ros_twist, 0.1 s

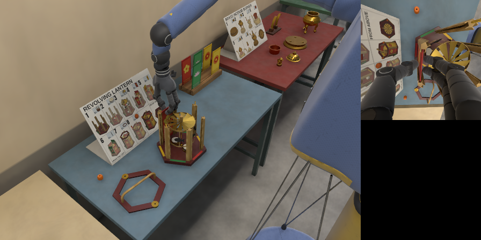R 739 86 208, -8 0 -100, -100 -1 8, 11, tips 0 -18 176, 15 16 178, -15 16 178. Base. Camera -2 899 1078, 48 -59 -65, -78 -63 0

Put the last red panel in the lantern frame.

twist: {linear: {x: -0.007, y: 0.000, z: 0.086}, angular: {x: 0.00, y: 0.00, z: 0.00}}
gripper: {position: 0.011}
thumb: {thumb_x: 0.000, thumb_y: 0.000, thumb_z: 0.000}
index: {index_x: 0.000, index_y: 0.000, index_z: 0.000}
middle: {middle_x: 0.000, middle_y: 0.000, middle_z: 0.000}
cmd_vel: {linear: {x: 0.000, y: 0.000}, angular: {z: 0.00}}
